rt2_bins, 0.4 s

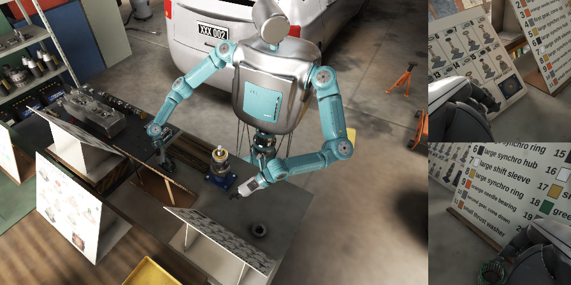R 550 -279 26, -18 47 -87, 93 36 0, 17, tips 15 24 124, 16 68 125, 7 44 65. L 543 122 132, -12 -41 -91, -96 28 0, 55, tips 16 1 125, 15 -95 126, 6 -43 74. Base. Camera 1075 396 1105, -54 -40 -74, -56 83 -4

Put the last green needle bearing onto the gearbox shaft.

0 120 151 172 128 128 128 250 128 128 128 128 128 128 128 128 127 128 128 128 128 128 128 107 128 128 128 128 128 128 128 128 128 128 128 128
